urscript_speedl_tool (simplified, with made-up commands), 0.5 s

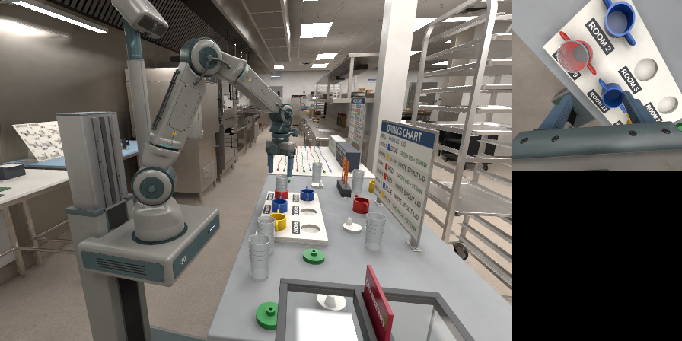R 94 268 983, 0 100 1, 75 1 -66, 79. Base. Camera 422, 0 26 97, 100 0 0

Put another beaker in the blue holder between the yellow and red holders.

speedl(in_tool([-0.195, 0.109, -0.003, 0.00, 0.00, 0.00]), a=5)
rq_move(72)
set_base([0.000, 0.000, 0.000])
